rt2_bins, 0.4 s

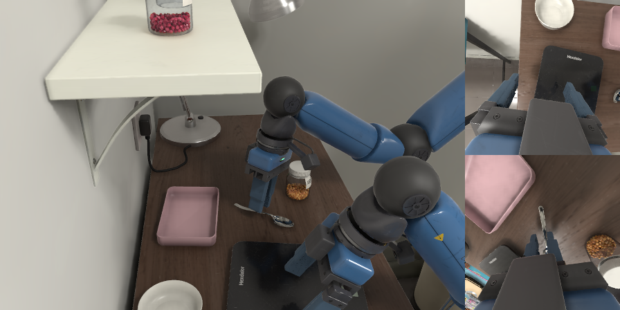R 645 -34 35, 16 13 -98, -52 -83 -19, 20. L 593 223 69, 50 1 -87, 0 -100 -1, 94. Camera 676 638 557, 3 -85 -52, -100 -4 0

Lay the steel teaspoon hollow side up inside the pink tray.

0 127 128 116 122 146 128 200 128 128 128 128 128 128 0
